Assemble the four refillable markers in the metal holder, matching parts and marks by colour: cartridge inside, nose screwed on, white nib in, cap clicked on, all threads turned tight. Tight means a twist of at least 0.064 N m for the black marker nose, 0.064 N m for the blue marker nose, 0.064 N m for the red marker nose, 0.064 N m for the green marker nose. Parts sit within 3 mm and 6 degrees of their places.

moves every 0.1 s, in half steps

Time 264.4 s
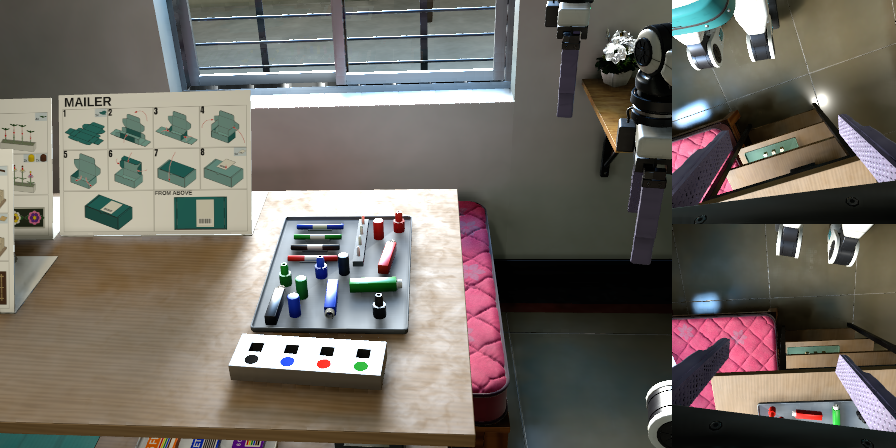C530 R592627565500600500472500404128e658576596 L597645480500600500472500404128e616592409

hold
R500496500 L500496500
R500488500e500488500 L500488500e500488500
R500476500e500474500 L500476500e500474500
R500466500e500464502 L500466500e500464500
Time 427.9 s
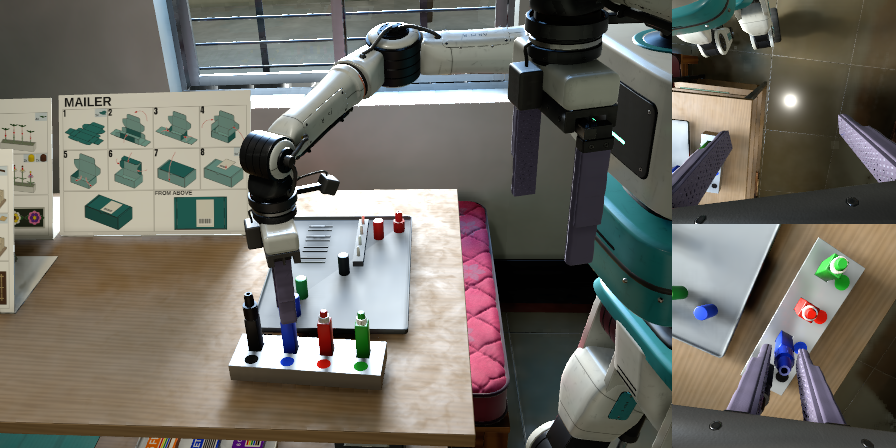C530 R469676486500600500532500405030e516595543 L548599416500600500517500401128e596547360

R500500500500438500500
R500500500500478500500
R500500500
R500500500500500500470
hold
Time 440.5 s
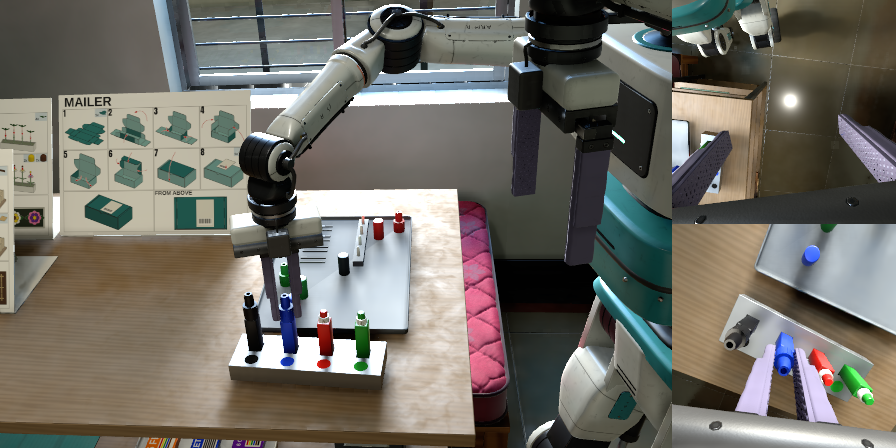C530 R469676486500600500599500517021e516587540 L548599416500600500517500401128e596547360

R500500498500512500500
R500500500500500500500
hold
hold
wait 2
R500500500500506500500
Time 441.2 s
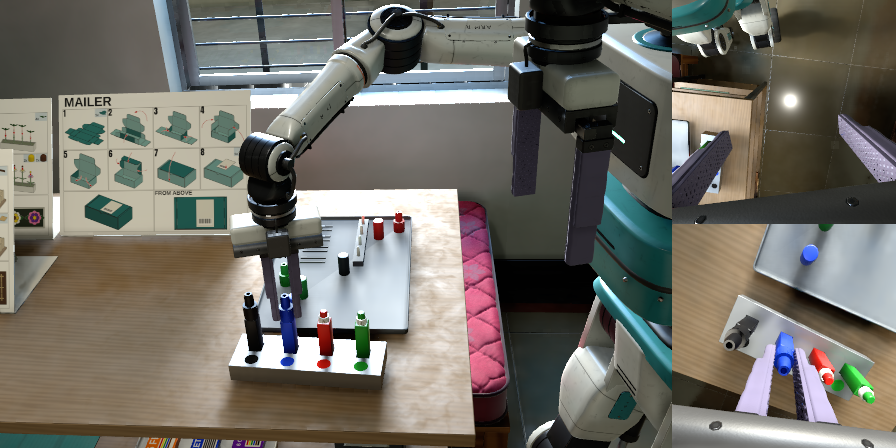C530 R469676486500600500599500516021e516587540 L548599416500600500517500401128e596547360

R500500500500534500500
R500500500500566500500
R500500500500582500500
R500500500500578500513
R500500500500550500500
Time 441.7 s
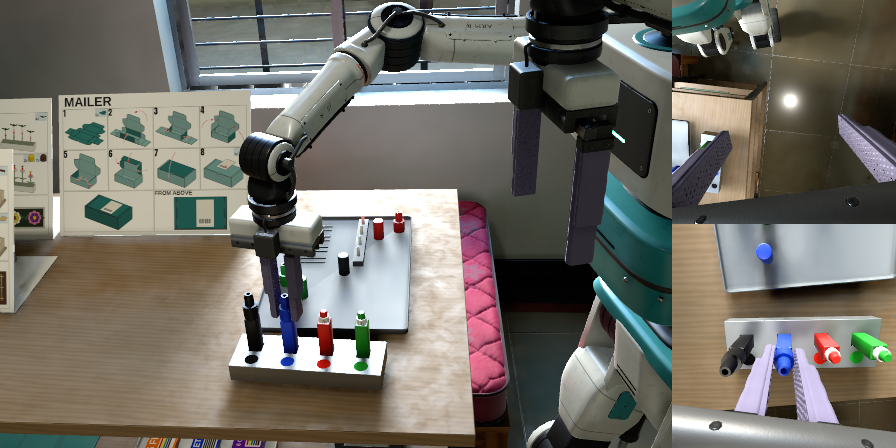C530 R469676486500600500592500462021e516586540 L548599416500600500517500401128e596547360

hold
hold
hold
hold
R500468500
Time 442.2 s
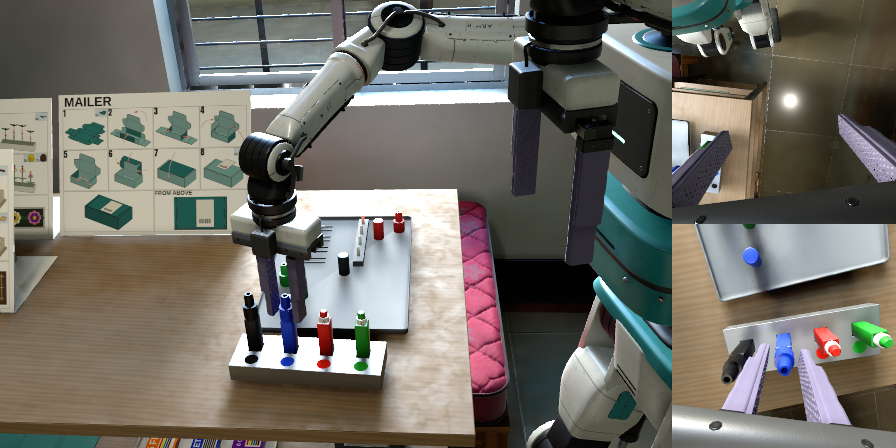C530 R469676486500600500589500455035e516586540 L548599416500600500517500401128e596547360

R504440508500496500500
R518448532500482500500
R531474558500470500500
R535488573500464500500
R535494575500462498500
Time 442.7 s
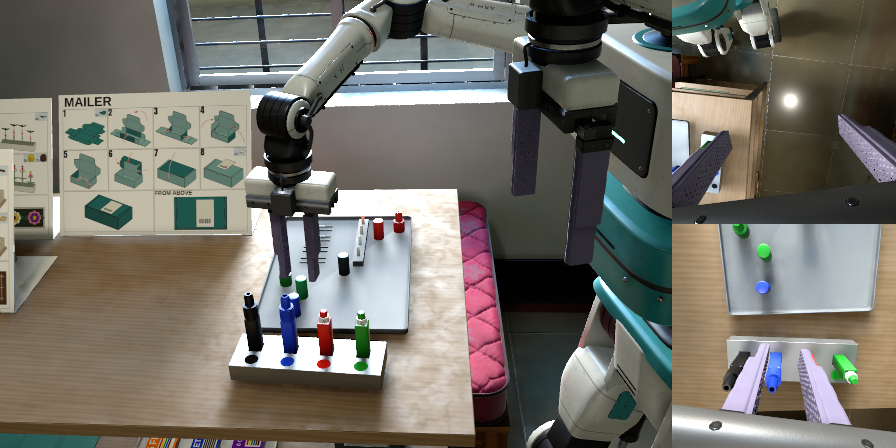C530 R476666499499600500597501477035e520578554 L548599416500600500517500401128e596547360

R537498573500462498500
R537502573500464498500
R537504573502464500500
R537504573502462500500e535496567
R537504573500462498500e539498565
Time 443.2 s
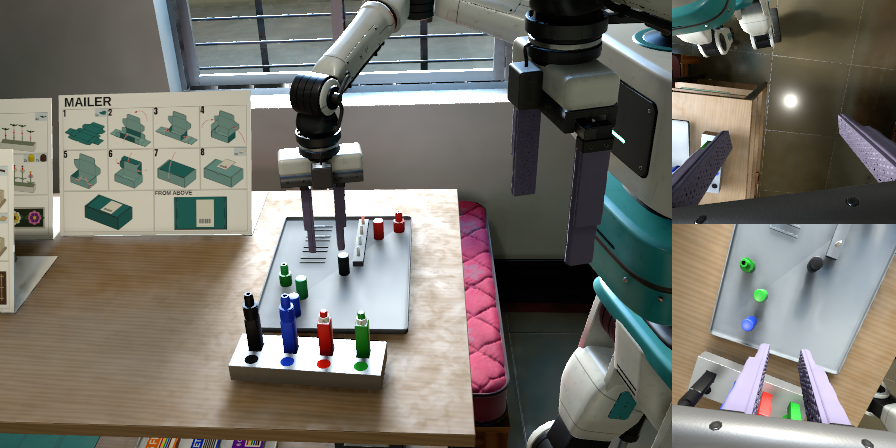C530 R486666519499600500599501513035e528577575 L548599416500600500517500401128e596547360

R537504573500464498500
R537508573502464498500
R537508573502462498500
R537508573500462498500
R537510571500464500500
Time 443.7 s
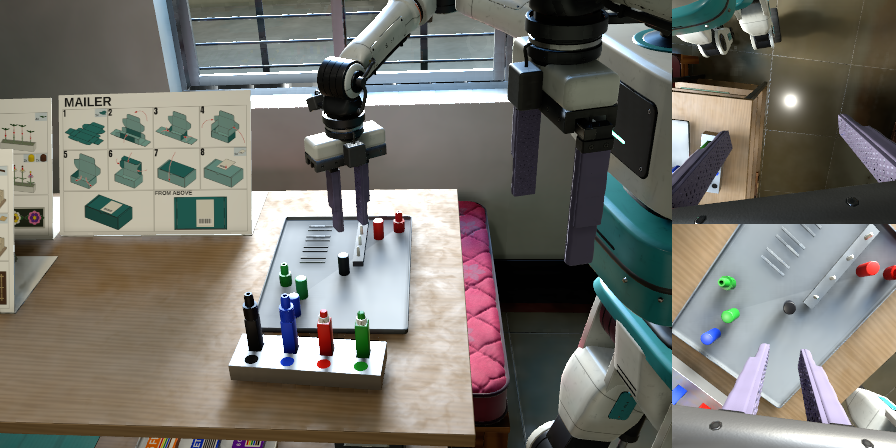C530 R496668539500600499588501547035e541580593 L548599416500600500517500401128e596547360

R537512573500464500500e561534557
R537512573502462498500
R537514573502462498500
R537514573500464500500
R537516573500464500500
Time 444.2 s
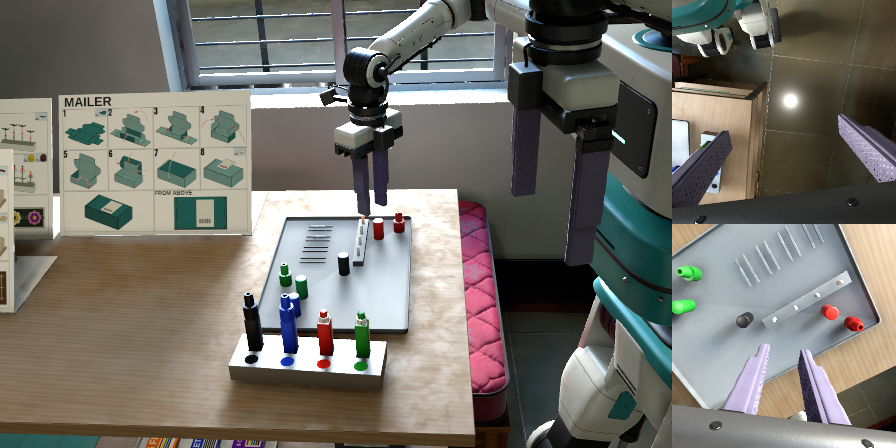C530 R506672560500600499567501575035e560589607 L548599416500600500517500401128e596547360

R537520573500462500500
R535522573502462500500
R535524571502464498500
R533530567502466498500
R531534560500468500500
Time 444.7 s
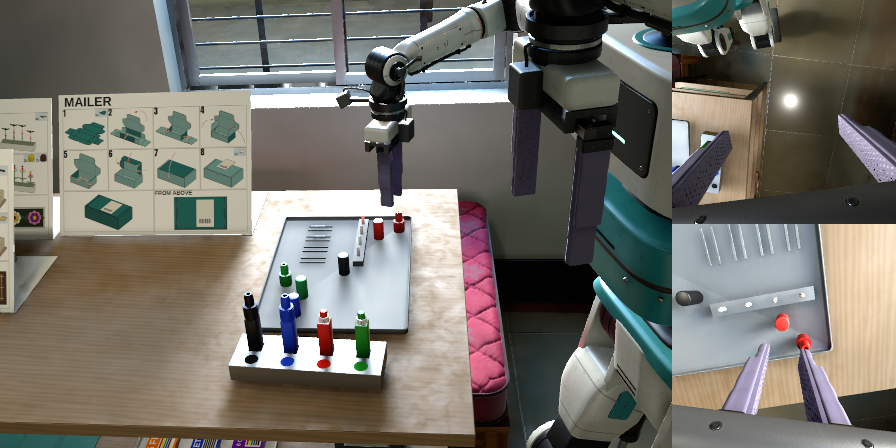C530 R515679579500600500537500593035e579597614 L548599416500600500517500401128e596547360

R523540544500476500500
R514540530502486500500
R508524514502492500500
R502508504
hold
R500500500
